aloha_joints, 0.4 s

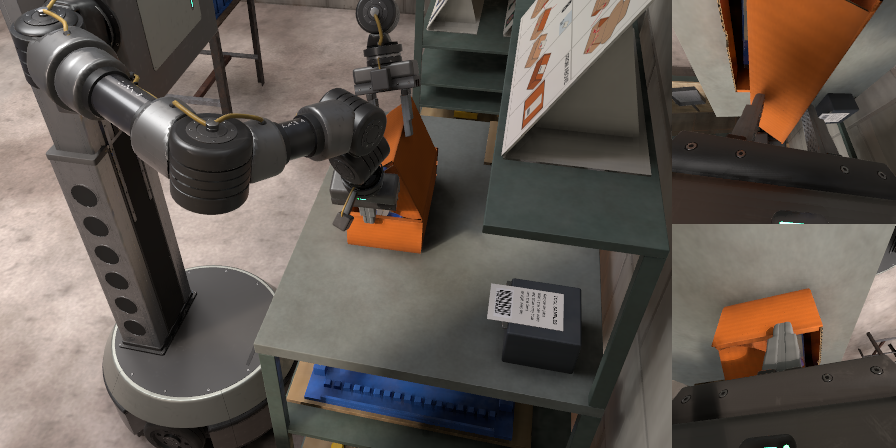R joints 86 35 -100 97 -60 6 61, 531 -162 907, -1 36 -93, -100 -3 0, 0. L joints 94 14 -94 99 -57 -8 81, 550 -40 1010, 23 -46 -85, 97 2 25, 46. Torso joints 762. Base. Camera 734 -1055 1725, -21 71 -67, 97 25 -4
[1.637, 0.243, -1.648, 1.726, -0.991, -0.144, 1.414, 0.42, 1.507, 0.605, -1.737, 1.695, -1.055, 0.103, 1.056, 0.00, 0.762, 0.000, 0.000, 0.000]

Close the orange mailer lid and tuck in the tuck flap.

[1.558, 0.250, -1.720, 1.936, -0.934, -0.534, 1.421, 0.41, 1.501, 0.599, -1.742, 1.683, -1.055, 0.104, 1.051, 0.00, 0.761, 0.000, 0.000, 0.000]
